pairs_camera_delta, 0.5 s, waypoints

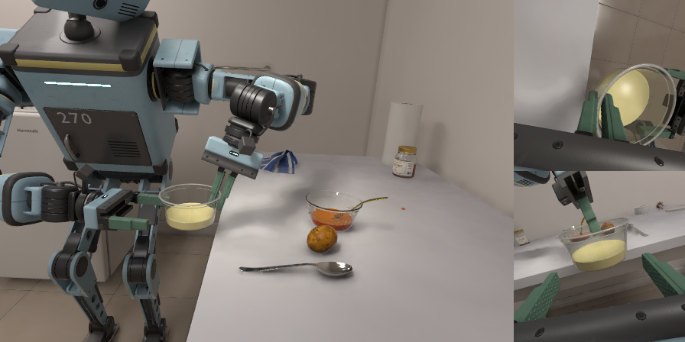R -211 85 711, 99 8 -9, -11 29 -95, 110. L -81 63 690, -36 93 12, -93 -36 -3, 7. Camera 1074, 5 -96 -28

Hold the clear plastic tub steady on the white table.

R: position x=+77 y=-3 z=-10 rotation rx=-0.5 ry=-0.2 rz=+0.0 | L: position x=+0 y=+0 z=+0 rotation rx=+0.0 ry=+0.0 rz=+0.2 grip=-7
